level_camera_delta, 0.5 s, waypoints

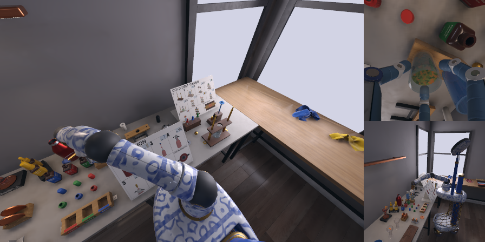R -523 687 328, -4 100 6, -46 -7 89, 53, tips 0 -33 146, 31 18 146, -29 17 146. Base. Camera 789, 0 75 67, 100 0 0

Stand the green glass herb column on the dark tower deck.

R500500500500499500480t500505500i495497500m504497500 B500500500
